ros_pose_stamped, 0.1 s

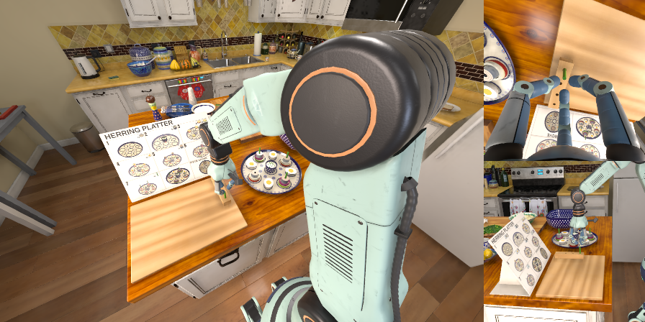R 410 57 110, 0 -1 -100, 27 96 -1, 17, tips 0 -17 147, 14 8 146, -15 8 147. Base. Camera 45 172 616, 64 -33 -70, -47 -89 0
pose: {position: {x: 0.4100, y: 0.0574, z: 0.1104}, orientation: {x: -0.137, y: -0.991, z: 0.003, w: 0.001}}
gripper: {position: 0.0175}
thumb: {thumb_x: 0.0000, thumb_y: -0.0167, thumb_z: 0.1466}
index: {index_x: 0.0145, index_y: 0.0084, index_z: 0.1465}
middle: {middle_x: -0.0145, middle_y: 0.0084, middle_z: 0.1469}
base: {forward: 0.0000, left: 0.0000, turn_left: 0.000}

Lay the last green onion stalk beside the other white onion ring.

pose: {position: {x: 0.4100, y: 0.0574, z: 0.1044}, orientation: {x: -0.137, y: -0.991, z: 0.002, w: 0.001}}
gripper: {position: 0.0177}
index: {index_x: 0.0148, index_y: 0.0080, index_z: 0.1465}
middle: {middle_x: -0.0141, middle_y: 0.0082, middle_z: 0.1462}
base: {forward: -0.0001, left: 0.0001, turn_left: 0.000}
